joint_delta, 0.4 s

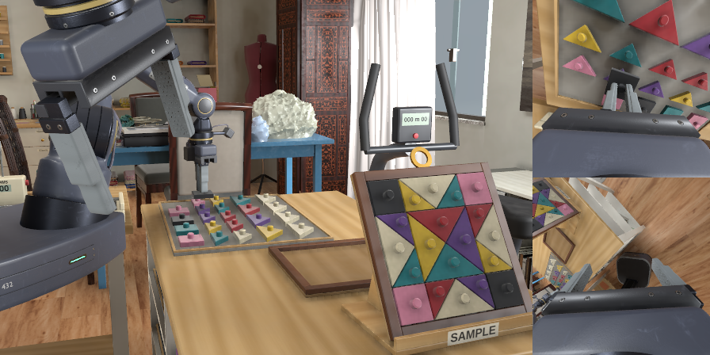R joints 6 43 9 41 -3 96 -3, 602 -236 1125, 0 39 -92, 4 -92 -39, 110. L joints -39 -39 -110 96 -49 56 0, 32 635 881, 0 0 -100, 85 -53 0, 14. Torso joints 530. Base. Camera 919 -591 1197, -48 86 -19, 87 49 -1

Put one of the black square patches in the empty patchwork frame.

R500500500499500500500500 L349531473529483498661498 B500500500
